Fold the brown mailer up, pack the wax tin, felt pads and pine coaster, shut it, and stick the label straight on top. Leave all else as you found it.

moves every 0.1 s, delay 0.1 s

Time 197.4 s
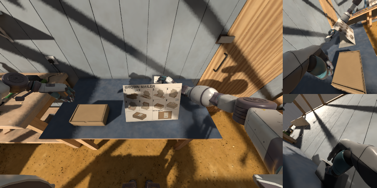C549 R548661425435555553458416535021t522538654i530579655m506579655e625593301 L378633350516599501418514444000t521449652i530434655m506436654e330552232 E500549

Rt500505499i500493499m500494499
Rt500505499i500493499m500494499
Rt500505500i500494500m500494500
Ri500495500m500495500
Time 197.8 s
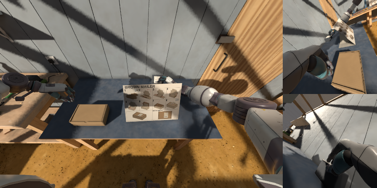C549 R548661425435555553458416535007t522544653i530571654m506571654e625593301 L378633350516599501418514444000t521449652i530434655m506436654e330552232 E500549

Rt500503500i500495500m500495500
Rt500501499i500499499m500499499
Rt500504498i500498498m500498498
R500501500500500500500t500505498i500498498
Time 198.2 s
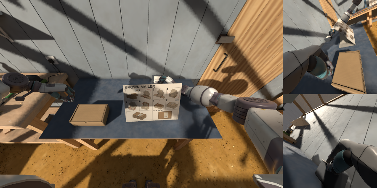C549 R548661426435555553458416535003t522545653i530567655m506569655e625593302 L378633350516599501418514444000t521449652i530434655m506436654e330552232 E500549

R500499500i500497499m500497499 Li501501499
R500494500
R500488500 Li500502500
R501484500i500498500
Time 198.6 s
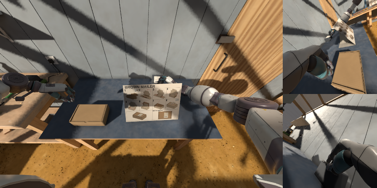C549 R548659425435555553458416535000t521547652i530567654m506568654e625593301 L378633350516599501418514444000t521449652i531434654m506436654e330552232 E500549

R503482499t501502500i500499500m501500500
R505479499
R507476499 Li500502499
R510474499
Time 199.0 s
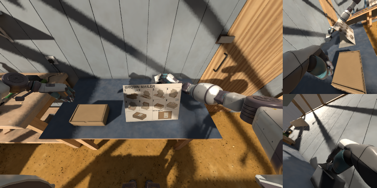C549 R550651425435555553458416535000t522548652i530566654m506567654e630589300 L378633350516599501418514444000t521449652i530434655m506436654e330552232 E500549

R511473499m499500500
R512470499i500499500e515480496
R512472499t500501500e513481496
R507483499e508489497
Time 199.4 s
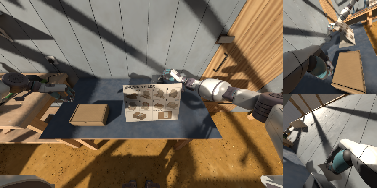C549 R554639425435555553458416535000t522548653i530566654m506567654e636581297 L378633350516599501418514444000t521449652i530434655m506436654e330552232 E500549

Rm500499500e502497499
hold
hold
Ri500498500
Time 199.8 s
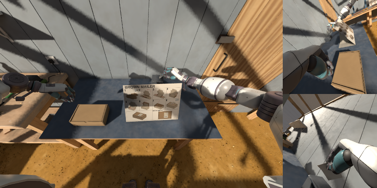C549 R555636425435555553458416535000t522548653i530566654m506567654e638579296 L378633350516599501418514444000t521449652i530434655m506436654e330552232 E500549

hold
Rt500502500e500505498
Rt500503499m500499500e500513494
Re500519491
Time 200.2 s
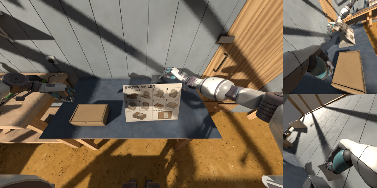C549 R555636425435555553458416535000t522548653i530566655m506567654e638580296 L378633351516599501418514444000t521449652i530434655m506436654e330552233 E500549

Ri500498499m500498500e499520490
Rt500503499e498520490
Re497521491
R501500500e497521491
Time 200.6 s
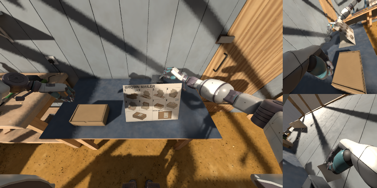C549 R555637425435555553457417535000t522548653i530566654m505566655e638588292 L378633351516599501418514444000t521449652i530434655m506436654e330552233 E500549

Rt501504499i500497499e496521491 Li500503499
R500499501501500501500e495520492
R500500500e493520492
Re493520492
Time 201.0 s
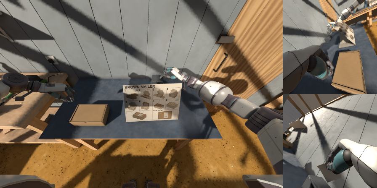C549 R555636425435555553458416535000t522548653i530566654m505566655e636596288 L378633350516599501418514444000t521449652i530434655m506436654e330552232 E500549

Rm500498499e492519492
Re491521492
Re490520492
Re489520493
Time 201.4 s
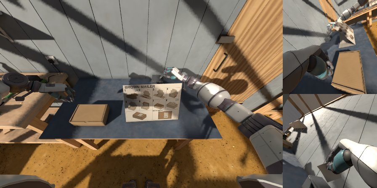C549 R555636425435555553458416534000t522548653i530565654m505565654e633604285 L378633350516599501418514444000t521449652i531434655m506436654e330552232 E500549

Re488520493 Lt501497499
Re487520494
R500499501t501505499e487519494 Lt501497500i499503499
R502487501e494510496
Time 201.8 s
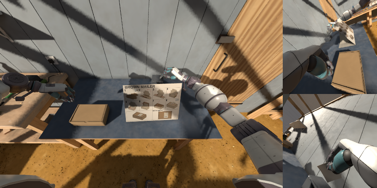C549 R556636425435555553458416534000t522548653i530566654m505565654e628613282 L378633350516599501418514444000t521449652i531434655m506436654e330552232 E500549

R508467502
R512449503
R514446502 Li500503499
R510451501
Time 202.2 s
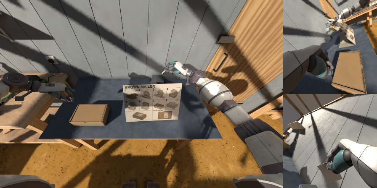C549 R559621426435555553458416535000t522549653i530566655m505565654e631610282 L378633350516599501418514444000t521448653i530434655m506436654e330552232 E500549

R506452500
R499457497500500501500 Li500502499
R491462492
R481469487499500502500
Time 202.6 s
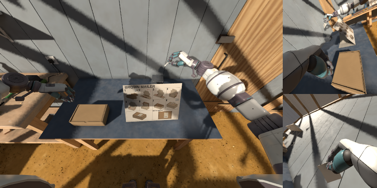C549 R561602425435555553458416535000t522549653i530566655m505565654e638600282 L378633350516599501418514444000t521448653i530434655m506436654e330552232 E500549

R473475483499500502500
R464482479499500502500
R458486476498500502500
R455488475498500503500
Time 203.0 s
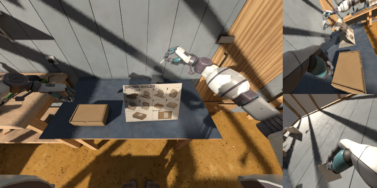C549 R547592417434554552460416537000t522549653i530566655m505565654e643595281 L378633350516599501418514444000t521448653i530434655m506436654e330552232 E500549

R455489474498500503500
R454492472498500503500
R455493471498500503500
R455495471498500503500
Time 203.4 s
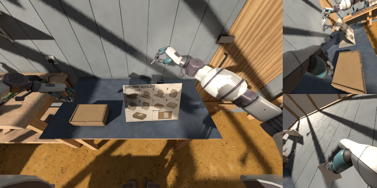C549 R527587405432553551464416540000t522549653i530566655m505565654e645591281 L378633350516599501418514444000t521448653i530434655m506436654e330552232 E500549

R456496470497500504500
R456498469497501504500 Lt500498499
R456500469497501504500m501498499e494495511
R456500469497500504500e492496513
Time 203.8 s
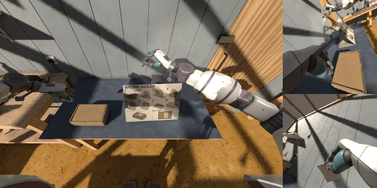C549 R508586392430551549469416544000t522549653i530566655m505565654e644589284 L378633350516599501418514444000t521448653i530434655m506436654e330552232 E500549

R456501469497500503500e489500514
R456502469497500503500e485504515
R456501468497500504500e482508516
R457503469497500504500
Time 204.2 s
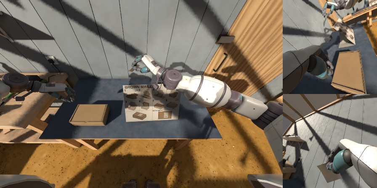C549 R489586379427549547474416548000t522549653i530566655m506565654e639589290 L378633350516599501418514444000t521448653i530434655m506436654e330552233 E500549

R456507470496500503500
R456508472497500503500e471520515
R456512473497500503500e467525513
R456516475497501504500e464530510
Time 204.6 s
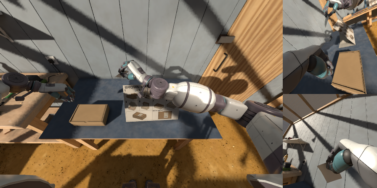C549 R470589366425548545479417552000t522549653i530566655m506565654e628596297 L378633350516599501418514444000t521448653i530434655m506436654e330552232 E500549

R456519475497501504500e461533507 Lt501498499
R456519476498500503500e460534503
R456522477498500503500e458535500
R456522477497501503500e457535497
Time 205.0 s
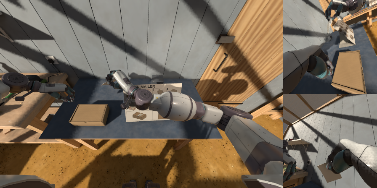C549 R450596355423546544483418555000t522549653i530566655m506565654e612609300 L378633350516599501418514444000t521448652i530434655m506436654e330552232 E500549

R456522476497501503500e456534494
R456521477498500503500e455533491
R456522477497500504500e455532488
R457523477497501504500e455530485
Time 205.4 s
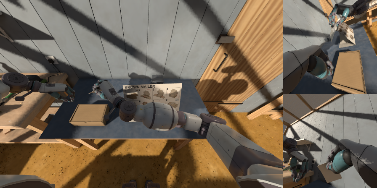C549 R431606346421544543488420559000t522549653i530566655m506565654e593624298 L378633350516599501418514444000t521448652i530434655m506436654e330552232 E500549

R458523477497501503500e457528483
R464528481497501503500e463527478
R474535486497501504500e475522480
R485542491497500505500e486518479
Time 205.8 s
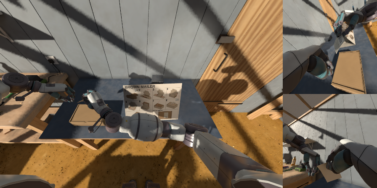C549 R414617337419541542493423563000t522549653i530566655m506565654e575637290 L378633350516599501418514444000t521448652i530434655m506436654e330552232 E500549

R494548496496500505500e494519474
R499547499497501504500e497517473
R501542499498501503500e498513478
R501535499e499509484
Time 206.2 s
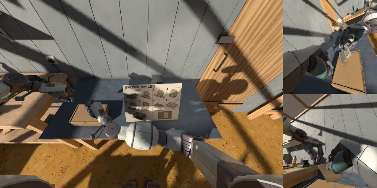C549 R411637335417538541498425566000t522549653i530566655m506565654e570644280 L378633350516599501418514444000t521448652i530434655m506436654e330552232 E500549

R500531498e499507489
R500525497t500505499i500496499 L504505500
R500520497 L510514500
R500518497 L515522499
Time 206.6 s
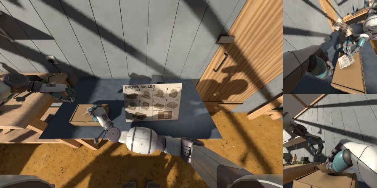C549 R411649334417538540499426567000t522549653i530566655m506565654e570648274 L379634350516599501418514444000t521448652i530434655m506436654e330552232 E500549

R500518497 L517523498500499500500i500503499
R500514497 L513517499
L506508499
hold
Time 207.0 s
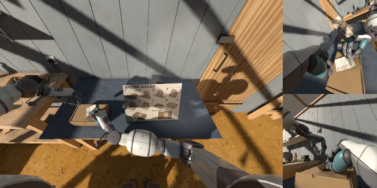C549 R411655332417538540499426567000t522549653i530565655m506565654e569649271 L385643350516599501419514443000t521449652i530434655m506436654e330557234 E500549

L500500500
hold
hold
hold
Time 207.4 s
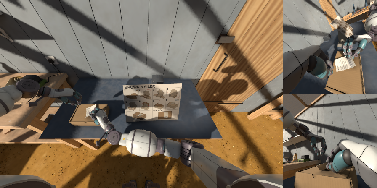C549 R411655332417538540499426567000t522549653i530565655m506565654e569649271 L385643350516599501419514443000t521449652i530434655m506436654e330557234 E500549

L500499501
hold
hold
hold
R500493499499506503500e493504492
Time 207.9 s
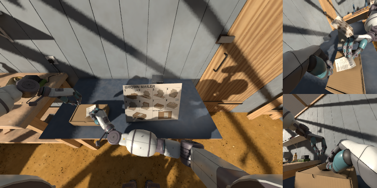C549 R411655332417538540499426567000t522549653i530565655m506565654e569649271 L385643350516599501419514443000t521449652i530434655m506436654e330557234 E500549

R499487498498512506500e483510481
R498488496497515507500e476514475
R497492497497515507500
R497495498497515507500
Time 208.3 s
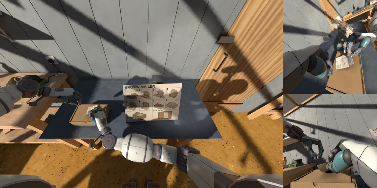C549 R411651332421533552516429568000t522549653i530565655m506565654e564653265 L385643350516599501419514443000t521449652i530434655m506436654e330557234 E500549

R497498499498514507500
R498502498498512506500
R498504498498510504500
R498506497499506503500
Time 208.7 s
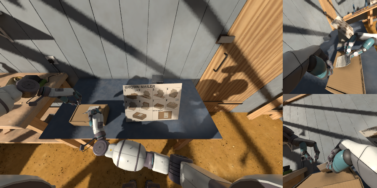C549 R411650332429528565535434566000t522549653i530565655m506565654e552657255 L385643350516599501419514443000t521449652i530434655m506436654e330557234 E500549

R499509497500503501500
R500511497
R500511498
R500507499
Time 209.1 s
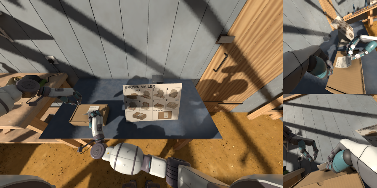C549 R410654331432527568539434565000t522549653i530565655m506565654e548658252 L385643350516599501419514443000t521449652i530434655m506436654e330557234 E500549

Rt501505498m500499500
hold
hold
L521508500
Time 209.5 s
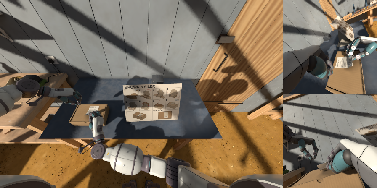C549 R410655331432527568539434565000t522549653i530565655m506565654e548658252 L385643350516599501419514443000t521449652i530434655m506436654e330557234 E500549

L542515500
L551519500
L546518500
L530522499
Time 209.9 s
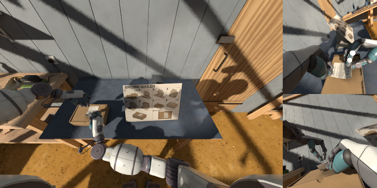C549 R410655331432527568539434565000t522549653i530565655m506565654e548658251 L402649350516599501419514443000t521449652i530434655m506436654e332563237 E500549

L513525500
L503523500
L501518499
L500509500
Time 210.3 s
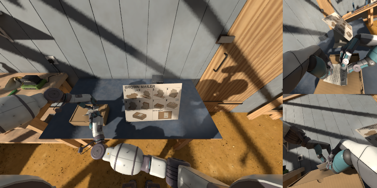C549 R410655331432527568539434565000t522549653i530565655m506565654e549658252 L408658350517599501419514443000t521448652i530434655m506436654e334571240 E500549

Lt501492498i499506498m500502500
Lt502486496i499511497m500504499
Lt502484495i499512496m500504498
hold
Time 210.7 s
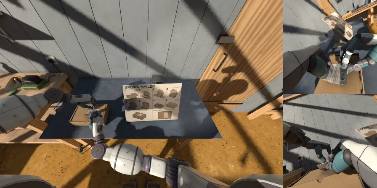C549 R410655331432527568539434565000t522549653i530565655m506566655e548658252 L407658350516599501419514443000t521447652i530435655m506437653e334571241 E500549

L500509500t502488496i499510496m501502499
Lt502488496
L501510501
Lt502487495
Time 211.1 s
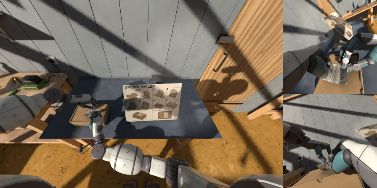C549 R410655331432527568539434565000t522549653i530565655m506566655e548658252 L407658350516599501419514443000t521446652i530434655m506437653e334571241 E500549

hold
hold
R500499502t501502499i500498499m500499499 L500511500t502486495i499512495m500503499
R500498502t499500500i500499500m500499500
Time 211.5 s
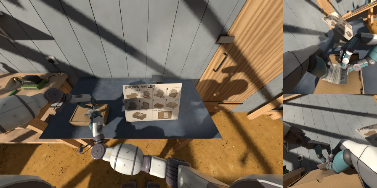C549 R410655331432527568539434565000t522549653i530565655m506566655e548658252 L407658350516599501419514443000t521446652i530434655m506437653e334571241 E500549

R500497503t500499500i500501500m500501500
R500498503
R501498503i500501500
R501498503t500499500i500502500m500502500
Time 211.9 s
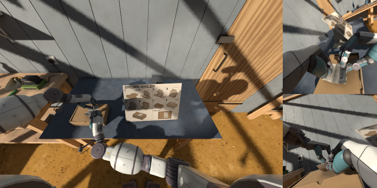C549 R410654332432527568539434565000t521548653i530566655m506567655e548658253 L407658350516599501419514443000t521446652i529434655m506437653e334571241 E500549

R501498504t500496500i500505500m500505500
R501499504t500491500i500510500m500509500
R501499503t500486499i500512500m500511500
R500499503t500495500i500502500m500501500
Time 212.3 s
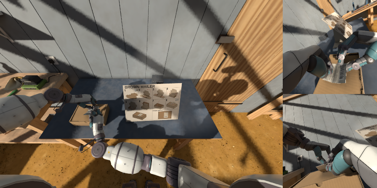C549 R411653333432527568539434565011t521542653i530572655m506573655e549658253 L407658350516599501419514443000t521446652i529434655m506437653e334571241 E500549

R500499501t500495500i500501500m500501500
R499500499t501495500i499502500m500502500
R499500498t501491500i499507500m500508500
R499500497t502491499
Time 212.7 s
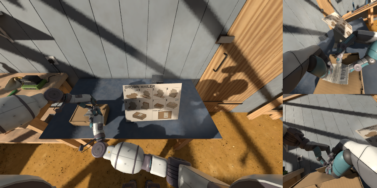C549 R411653333432527568539434565023t520534653i530577655m506577655e549658253 L407658350516599501419514443000t521446652i529434655m506437653e334571240 E500549

R499500495i500504500
R500500496t501499500
R500500498t500505501
R499501499t500507501
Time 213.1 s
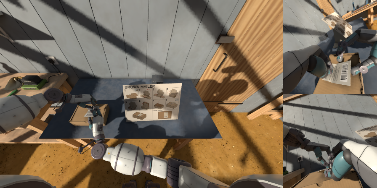C549 R411652331432527568539434565035t522527652i530582655m506582655e549658252 L407658350516599501419514443000t521446652i529434655m506437653e334571241 E500549

R499501498
Re500499501
R500501500
hold
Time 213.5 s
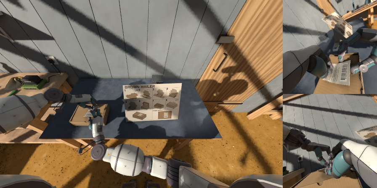C549 R411652330432527568539434565029t522533653i530582655m506582655e550658252 L407658350516599501419514443000t521446652i529434655m506437653e334571241 E500549

L501512500
hold
hold
hold
R499501502
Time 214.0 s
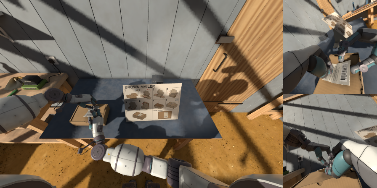C549 R412653330432527568539434565028t522534653i530582655m506582655e550658252 L407659350516599501419514443000t521446652i529434655m506437653e334571241 E500549

R498501503
hold
R499501503
hold
hold
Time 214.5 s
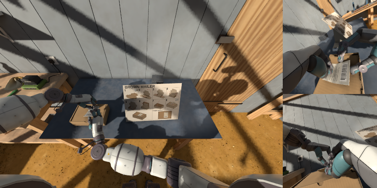C549 R411653330432527568539434565028t522534653i530582655m506582655e549658252 L407659350516599501419514443000t521446652i529434655m506437653e334571241 E500549

R506500493
R513498484
R521491477
R527482478t499498500i500502500m500502500e528503487
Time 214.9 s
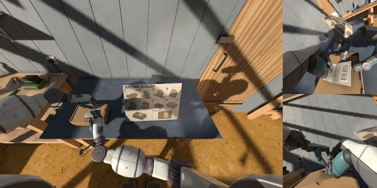C549 R414652327432527568539434565028t522534653i530582655m506582655e553659250 L407659350516599501419514443000t521446652i529434655m506437653e334571241 E500549

R535480485t499495500i500506500m500505500e535501491
R542483493t500491500i500509500m500509500e541498494
R547486500t500489500i500511500m500511500e546495496 L500511500
R550488504t500488500i500511500m500511500e548492498 L500509500
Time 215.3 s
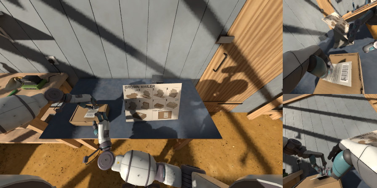C549 R429644319432528568538435565038t521529653i530587655m506587655e568659245 L407658350516599501419514443000t521446652i529434655m506437653e334571241 E500549

R551489505t500491500i500509500m500508500e549490498 L500507500
R551489505i500505500e550487498 L499506500
R551488505e549485497
R548489504e546483497 Lt502487495
